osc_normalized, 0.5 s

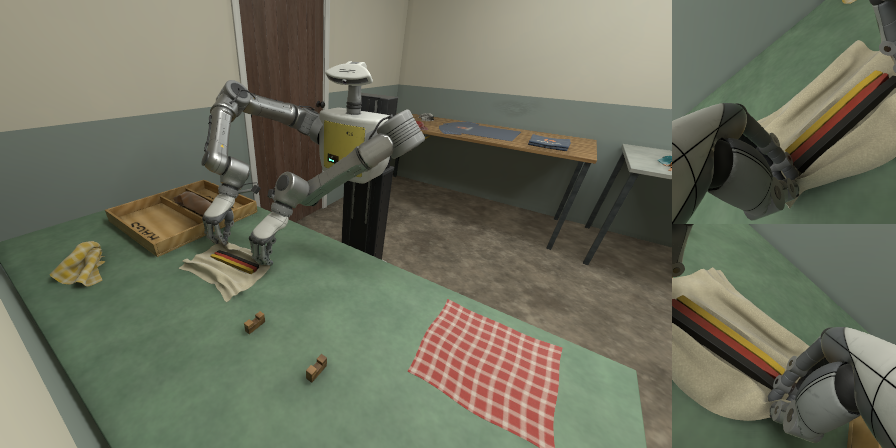R 738 -34 854, 1 0 -100, 99 16 1, 0, tips 18 47 132, 26 60 135, 5 59 135, -11 54 132. L 720 152 855, 0 0 -100, -100 0 0, 0, tips 18 -44 133, 23 -60 136, 7 -59 135, -12 -53 132. Base. Camera 1195 767 1410, -70 -52 -50, -61 79 3

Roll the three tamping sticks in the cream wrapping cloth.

[0.080, 0.007, 0.025, 0.000, 0.000, 0.000, 1.00, 0.000, 0.000, 0.000, 0.000, 0.000, 0.000, 0.000, 0.000, 0.000, 0.000, 0.000, 0.000, 0.088, 0.010, 0.024, 0.000, 0.000, 0.000, 1.00, 0.000, 0.000, 0.000, 0.000, 0.000, 0.000, 0.000, 0.000, 0.000, 0.000, 0.000, 0.000, 0.000, 0.000, 0.000]
